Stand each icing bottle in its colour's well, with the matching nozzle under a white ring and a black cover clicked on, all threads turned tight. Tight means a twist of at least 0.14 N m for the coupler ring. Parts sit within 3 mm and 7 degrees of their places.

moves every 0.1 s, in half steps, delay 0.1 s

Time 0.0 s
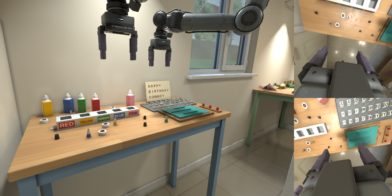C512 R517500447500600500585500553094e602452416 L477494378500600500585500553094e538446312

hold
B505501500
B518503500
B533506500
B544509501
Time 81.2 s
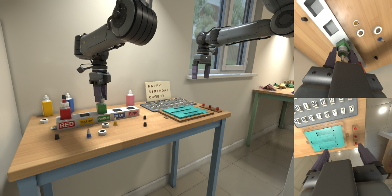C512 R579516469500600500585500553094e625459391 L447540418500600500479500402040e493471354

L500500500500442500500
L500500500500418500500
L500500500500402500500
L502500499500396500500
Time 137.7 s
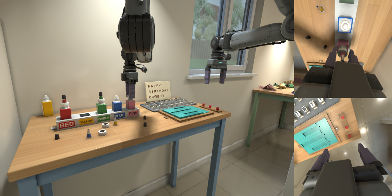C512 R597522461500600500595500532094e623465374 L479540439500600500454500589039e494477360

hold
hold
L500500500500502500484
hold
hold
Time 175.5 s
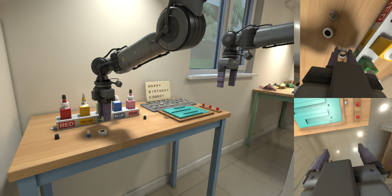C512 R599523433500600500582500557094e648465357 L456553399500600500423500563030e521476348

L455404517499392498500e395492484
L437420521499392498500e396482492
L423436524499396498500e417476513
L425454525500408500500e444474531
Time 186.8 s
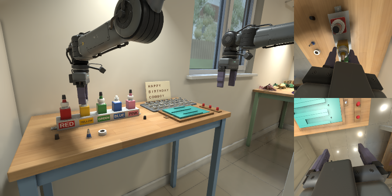C512 R599522433500600500582500557094e649465357 L431540408500600500473500596040e496472347

hold
L500500500501500502500
L500500500
L500500500500500500484
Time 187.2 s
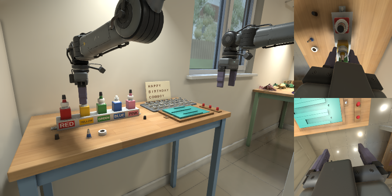C512 R599522433500600500582500557094e648465357 L431540408500600500465500594040e496472347

hold
hold
hold
hold
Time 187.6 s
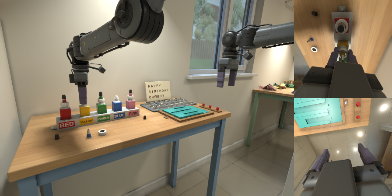C512 R599522433500600500582500557094e648465357 L431540408500600500465500594030e496472347

hold
L500500500500504500492
L500500500500526500500
L502500499500554500500
L502500499500580500500
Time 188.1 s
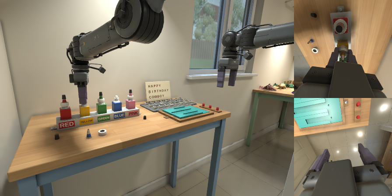C512 R599522433500600500582500557094e648465357 L431540408500600500473500596030e496472347

L500500500499598498500
L500502500499606498500
L500500500500608500500
L502500499500606500500e461486497
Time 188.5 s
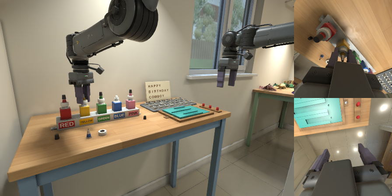C512 R599522433500600500582500557094e648465357 L431540408500600500543500590030e492470346

L501500497498606501500
L499502498497606499500
L499502498497606499500
L499500498500606500500
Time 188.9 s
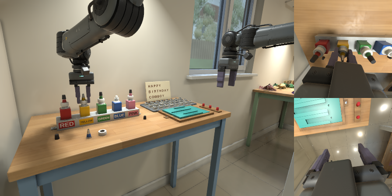C512 R599522433500600500582500557094e648465357 L431540408500600500596500529030e483467345

L499500498500606500500
L499502498498606501500
L499502498498608501500
L499502498500606500500
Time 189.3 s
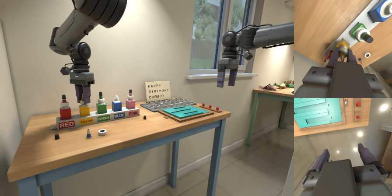C512 R599522433500600500582500557094e648465357 L431540408500600500586500449030e474461344

L499502498500606500500
L499502498500606500500
L497502499500606500500
L497502499500606500500e482482500
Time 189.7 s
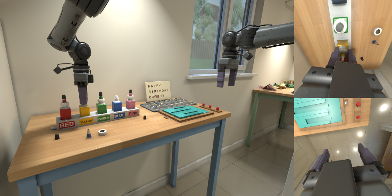C512 R599523433500600500582500557094e648465357 L431540408500600500520500402030e466455344

L500502500501608502500
L500502500501608502500
L498502501498606501500
L498502501498600501500
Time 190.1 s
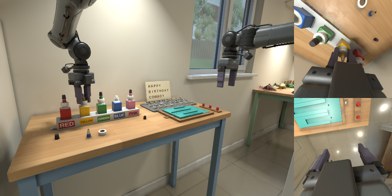C512 R599523433500600500582500557094e648465357 L431540408500600500441500419030e462451343

L500502500500596500500
L500502500500588500500
L498502501500578500500
L500500500500566500500
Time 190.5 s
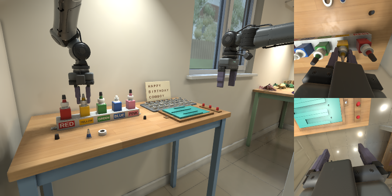C512 R599523433500600500582500557094e648465357 L431541408500600500402500479030e459447344

L500500500500556500500e497496499
L498500501500544500500
L501500502500530500500
L501500502500518500500
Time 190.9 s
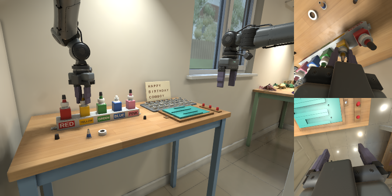C512 R599523433500600500582500557094e648465357 L431541408500600499402500521030e457445345

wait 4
L501500502
hold
hold
L501500502502502499511
hold
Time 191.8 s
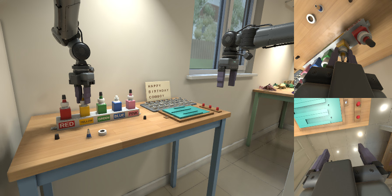C512 R599523433500600500582500557094e648465357 L431541408500600499404500528030e457445345

hold
L501500502500500500500
hold
hold
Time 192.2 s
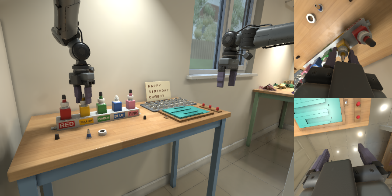C512 R599522433500600500582500557094e648465357 L431541408500600500404500528041e457445345

L500488500502492499500
L500464500504476500500
L502446495506460499500
L507440486509444500500
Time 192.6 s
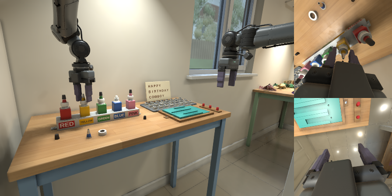C512 R599522433500600500582500557094e648465357 L431537408500600502402500520041e456445342

L514458473509434500500e490498432
L524494457510432502500e498504421
L533526444512424503500e513518407
L539548433513410505500e530526399
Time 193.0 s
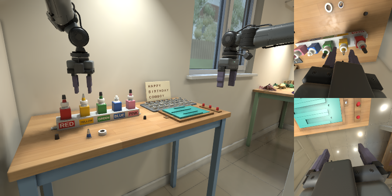C512 R599522434500600500582500557094e648465357 L434529403497600508404499473041e455445327

L538558426513400509500e539528406
L535560425512398512500e544528417
L533556429509404514500e547528436
L530550437506414513500
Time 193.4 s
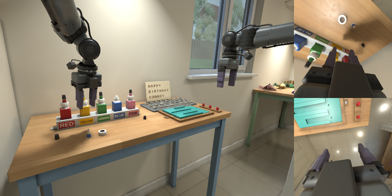C512 R599523433500600500582500557094e648465357 L442541387483598511447500415041e463451307

L525544450503430510500
L516536464502452508500
L508524479501472506500
L503514492499488503500
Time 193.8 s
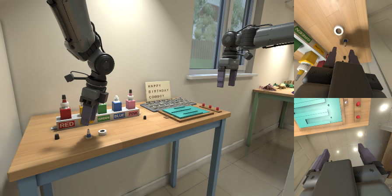C512 R599522433500600500582500557094e648465357 L448550375471596501498500400041e471456300

hold
L499502503500500500500
hold
hold
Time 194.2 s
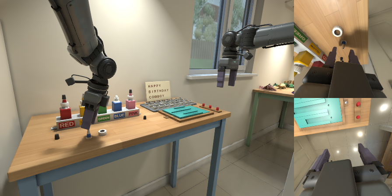C512 R599523433500600500582500557094e649465357 L448552374470595499504500400041e472457300

hold
L498526501500500500493
L498552501
L501548502
L500534500
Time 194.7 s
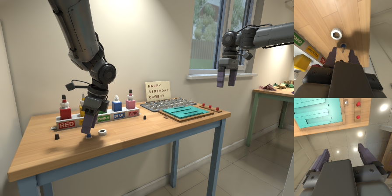C512 R599523433500600500582500557094e649465357 L448558374470595499504500400041e472458302

hold
L500504500
hold
hold
hold
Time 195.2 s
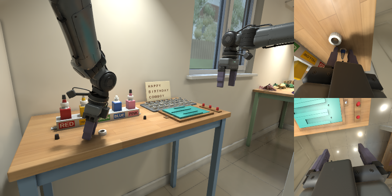C512 R599523433500600500582500557094e649465357 L448563374470595499504500400034e473459304

hold
L500500500500500500478
hold
hold
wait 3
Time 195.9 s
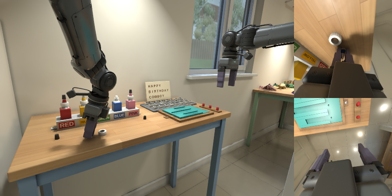C512 R599522433500600500582500557094e648465357 L448563374470595499504500400015e473459304

L500486500
L502460504500498500496
L504436518500494500500
L512422543499490498500
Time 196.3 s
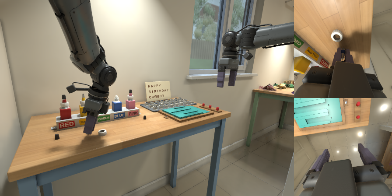C512 R599523433500600500582500557094e648465357 L448557375470595499505500400015e472458302

L519422568497488499500
L524434586498486501500e558556579
L526448596500486500500e565554600
L529460602500488500500e557540610
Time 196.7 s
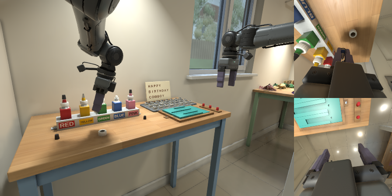C512 R599522433500600500582500557094e649465357 L452541391471596496515500401015e480466312

L527464607498488501500
L529468606498488501500
L529474597501488502500
L524478584501490502500
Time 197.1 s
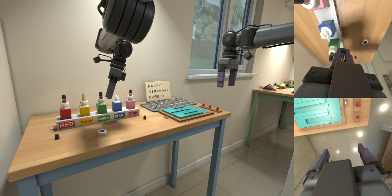C512 R599522434500600500582500557094e649465357 L459533414471596493524500403015e491472337

L518486565500492500500
L512498548502494499500
L506506526
L503506510
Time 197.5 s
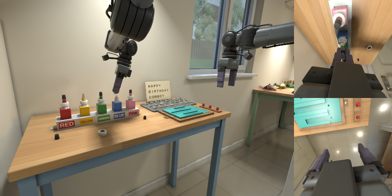C512 R599522434500600500582500557094e649465357 L462531428472596491529500404015e491469351

L501504502500500500500
L500502500
hold
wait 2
L500518500
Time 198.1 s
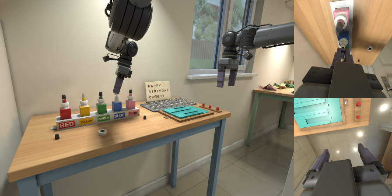C512 R599523433500600500582500557094e648465357 L463532428472596491529500404015e490468352

L500532500
L500524500
hold
L500502500
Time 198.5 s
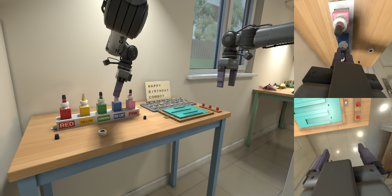C512 R599522433500600500582500557094e648465357 L463537428472595491529500404015e488467352

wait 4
L499502498
hold
hold
L499502498500500500530
hold
hold
hold
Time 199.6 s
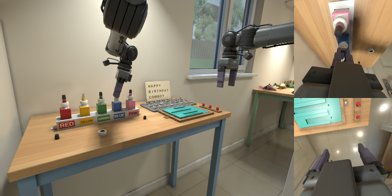C512 R599523433500600500582500557094e648465357 L463537428472596492529500404015e487467351

hold
hold
hold
hold
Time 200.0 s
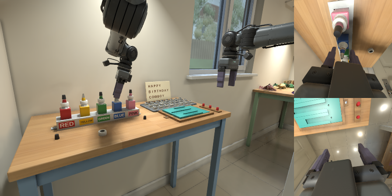C512 R599523433500600500582500557094e648465357 L462537428472596491529500404045e487467351

L500494500
L500472500
L498452496501498497500
L483448484500496496500
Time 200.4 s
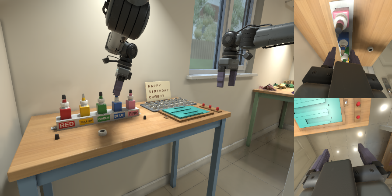C512 R599522433500600500582500557094e648465357 L462533428472596492529500404045e489467351

L464454466501494493500
L445476440502490490500
L439498414504488489500
L454510400504490489500e536524450
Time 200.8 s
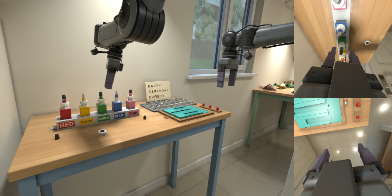C512 R599522434500600500582500557094e648465357 L453525418479597492535500406045e497471350

L477516396504490489500e551524449
L504530396506488488500e559522443
L524546402506488488500e558518435
L537564416504488489500e537512425
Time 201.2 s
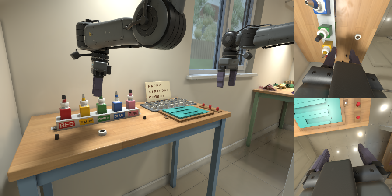C512 R599522434500600500582500557094e648465357 L450530395489599495543500410045e508476339

L540578435504488489500
L530584457506490490500
L519580475506492490500
L510562489504492494500
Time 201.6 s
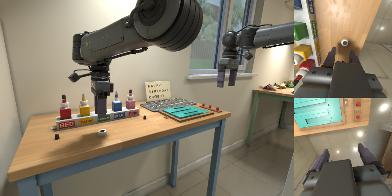C512 R599523433500600500582500557094e648465357 L458548382497600498550500414045e511478321

L504544500503494496500
L503526501
L500510500
hold
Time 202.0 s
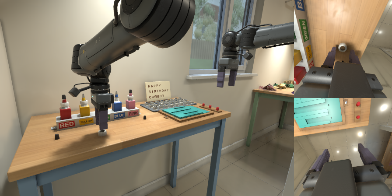C512 R599522433500600500582500557094e648465357 L459556381500600500553500415045e505476316

hold
L500500500
hold
L500504500
L501520502
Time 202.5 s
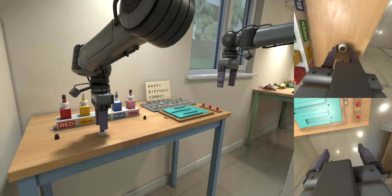C512 R599522433500600500582500557094e648465357 L459557381499600500553500415045e505476315

L501534502
L499532503502500499500
L499524503
L500512500500500500500
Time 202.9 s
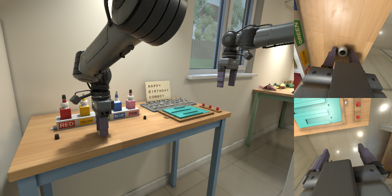C512 R599522433500600500582500557094e648465357 L459563381500600500553500415045e502475315

hold
hold
L500500500
L500500500500500500479
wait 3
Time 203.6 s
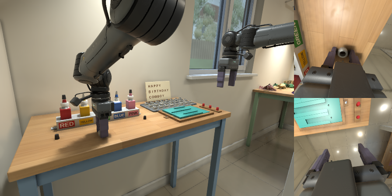C512 R599522433500600500582500557094e648465357 L459564381500600500553500415045e501475315

hold
hold
L500498500500498500500
L501482502500482500493
L500464504500460500500
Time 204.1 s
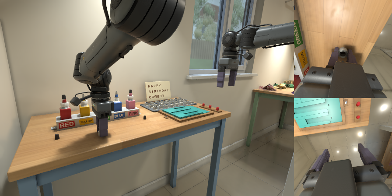C512 R599523433500600500582500557094e648465357 L459564381500600500554500416030e501475315

L501450511500430500500
L501444517500406500500
L504446522500396500500
L503450530498392501500
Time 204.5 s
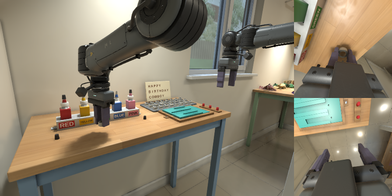C512 R599523433500600500582500557094e649465357 L459553384500600501588500453030e514478320

L502452537498392501500
L503456543500394500500
L505460547500394500500
L504464549500394500500
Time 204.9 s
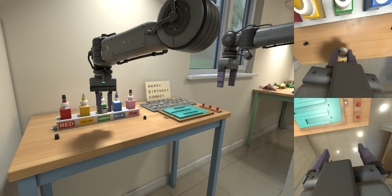C512 R599522433500600500582500557094e649465357 L460543391500600500594500534030e521479327

L503466552500394500500
L504468554500394500500
L504472554500394500500
L504474554500394500500
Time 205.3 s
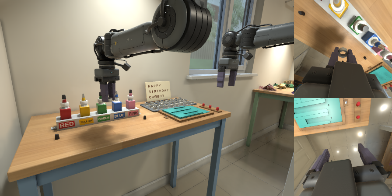C512 R599523433500600500582500557094e649465357 L461535403500600500539500592030e518478332

L506474555500394500500
L504474556500394500500
L504476556500394500500
L504480556500396500500
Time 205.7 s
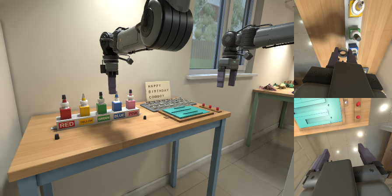C512 R599523433500600500582500557094e649465357 L462529415500600500459500591030e510477340

L504486551500406500500
L505494544500420500500
L505504529500440500500
L503512516500460500500
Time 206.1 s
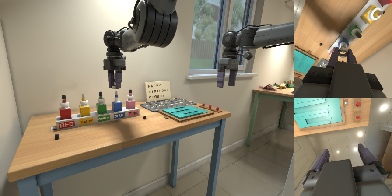C512 R599522433500600500582500557094e649465357 L463526427500600500409500541030e505473351

L501514506500480500500
L499508503500494500500
hold
hold
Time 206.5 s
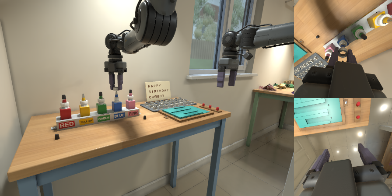C512 R599522433500600500582500557094e649465357 L463528429500600500402501522030e506472355

hold
L500518500
L500536500
L502540499
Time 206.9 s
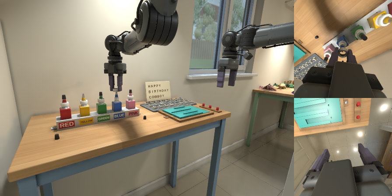C512 R599523433500600500582500557094e648465357 L463531429501600500403501522030e507472356

L502534499
L500520500
hold
L498500501
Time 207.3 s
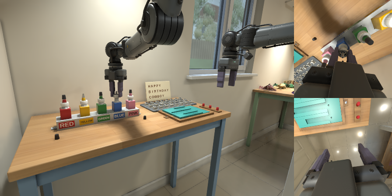C512 R599522433500600500582500557094e649465357 L463537429500600500403500522030e511472358

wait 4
L502500499
hold
hold
hold
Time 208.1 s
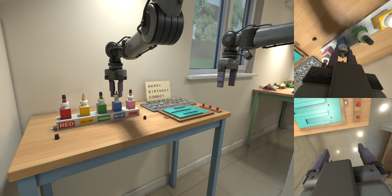C512 R599523433500600500582500557094e648465357 L463537429500600500403500522030e511472358

L500502500
L500504500
L502506499
hold
L500504500
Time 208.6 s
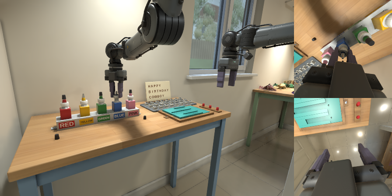C512 R599522433500600500582500557094e648465357 L463538429500600500403500523030e511472358

hold
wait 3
L500502500
L500506500500504500500
L500504500500528500500
